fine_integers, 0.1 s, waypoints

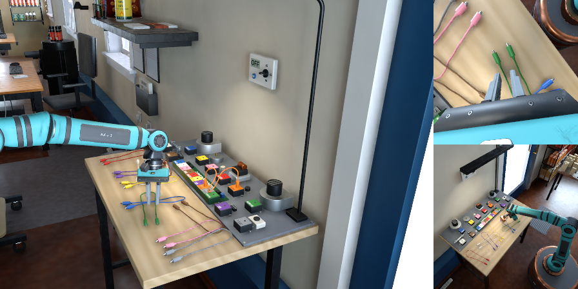R 659 -212 63, -25 -22 -94, -67 75 0, 21. Camera -128 -1201 802, 70 61 -38, 66 -75 2
65858,-21210,6324,10071,-26333,1660,2052

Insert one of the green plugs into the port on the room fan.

62479,-21080,5031,11876,-24014,3010,2052
